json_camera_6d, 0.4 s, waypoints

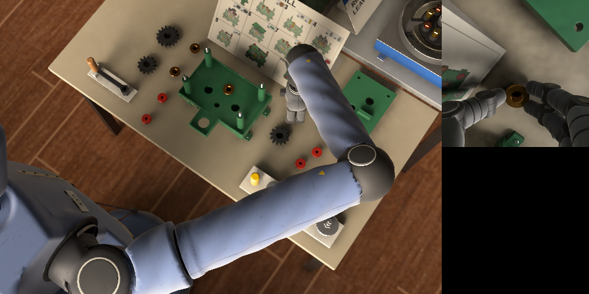R 231 -126 1820, 4 28 96, 3 96 -28, 25, tips 0 -25 176, 15 24 177, -15 23 178. Base. Camera 2509, -5 -27 -96
{"arm": {"position": [0.231, -0.126, 1.820], "rotation": [0.999, -0.039, -0.029, 0.030, 0.960, -0.279], "gripper": 0.025, "thumb": [0.000, -0.025, 0.176], "index": [0.015, 0.024, 0.177], "middle": [-0.015, 0.023, 0.178]}, "base": [0.000, 0.000, 0.000]}

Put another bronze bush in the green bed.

{"arm": {"position": [0.188, -0.158, 1.685], "rotation": [0.998, -0.065, -0.025, 0.056, 0.958, -0.281], "gripper": 0.011, "thumb": [0.000, -0.016, 0.173], "index": [0.015, 0.016, 0.175], "middle": [-0.015, 0.015, 0.176]}, "base": [0.000, 0.000, 0.000]}
